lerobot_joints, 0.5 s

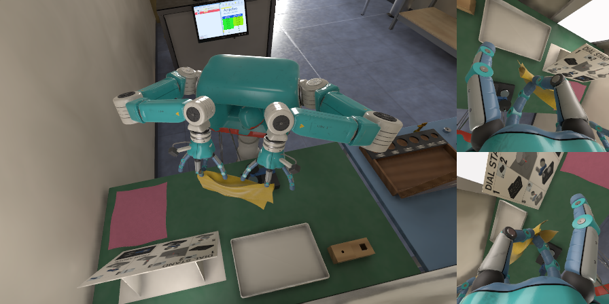R joints 102 40 -61 100 85 -100 -100, 471 -67 376, 41 1 -91, -91 -2 -41, 0, tips 0 -6 120, 76 0 122, 0 7 118, -76 0 121. L joints 100 54 -60 109 89 -98 -103, 464 143 378, 41 -1 -91, 91 0 41, 0, tips 0 8 120, 76 0 121, 0 -3 117, -75 0 122. Torso joints 458. Base. Camera 784 141 980, -55 -19 -81, -24 97 -7
{"right_j1.pos": 102.4, "right_j2.pos": 39.7, "right_j3.pos": -60.9, "right_j4.pos": 99.7, "right_j5.pos": 85.0, "right_j6.pos": -99.9, "right_j7.pos": -100.3, "right_grip.pos": 0, "right_thumb_x.pos": 0.0, "right_thumb_y.pos": -5.7, "right_thumb_z.pos": 120.0, "right_index_x.pos": 75.6, "right_index_y.pos": 0.0, "right_index_z.pos": 121.5, "right_middle_x.pos": 0.0, "right_middle_y.pos": 7.4, "right_middle_z.pos": 118.1, "right_ring_x.pos": -76.1, "right_ring_y.pos": 0.0, "right_ring_z.pos": 121.3, "left_j1.pos": 99.6, "left_j2.pos": 53.5, "left_j3.pos": -60.2, "left_j4.pos": 108.8, "left_j5.pos": 88.8, "left_j6.pos": -97.6, "left_j7.pos": -103.1, "left_grip.pos": 0, "left_thumb_x.pos": 0.0, "left_thumb_y.pos": 7.9, "left_thumb_z.pos": 120.4, "left_index_x.pos": 75.5, "left_index_y.pos": 0.0, "left_index_z.pos": 121.5, "left_middle_x.pos": 0.0, "left_middle_y.pos": -3.0, "left_middle_z.pos": 116.5, "left_ring_x.pos": -75.1, "left_ring_y.pos": 0.0, "left_ring_z.pos": 121.8, "t1.pos": 458.0, "forward.pos": 0.0, "left.pos": 0.0, "turn_left.pos": 0.0}

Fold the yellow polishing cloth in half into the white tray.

{"right_j1.pos": 103.5, "right_j2.pos": 38.7, "right_j3.pos": -60.9, "right_j4.pos": 99.1, "right_j5.pos": 84.5, "right_j6.pos": -100.3, "right_j7.pos": -98.8, "right_grip.pos": 0, "right_thumb_x.pos": 0.0, "right_thumb_y.pos": 20.3, "right_thumb_z.pos": 97.1, "right_index_x.pos": 75.7, "right_index_y.pos": 0.0, "right_index_z.pos": 121.4, "right_middle_x.pos": 0.0, "right_middle_y.pos": -24.2, "right_middle_z.pos": 88.1, "right_ring_x.pos": -76.3, "right_ring_y.pos": 0.0, "right_ring_z.pos": 121.3, "left_j1.pos": 99.6, "left_j2.pos": 54.6, "left_j3.pos": -59.8, "left_j4.pos": 108.6, "left_j5.pos": 88.7, "left_j6.pos": -97.7, "left_j7.pos": -104.7, "left_grip.pos": 0, "left_thumb_x.pos": 0.0, "left_thumb_y.pos": -18.3, "left_thumb_z.pos": 97.2, "left_index_x.pos": 76.3, "left_index_y.pos": 0.0, "left_index_z.pos": 121.3, "left_middle_x.pos": 0.0, "left_middle_y.pos": 25.3, "left_middle_z.pos": 87.1, "left_ring_x.pos": -75.2, "left_ring_y.pos": 0.0, "left_ring_z.pos": 121.7, "t1.pos": 457.9, "forward.pos": -0.1, "left.pos": 0.0, "turn_left.pos": 0.0}
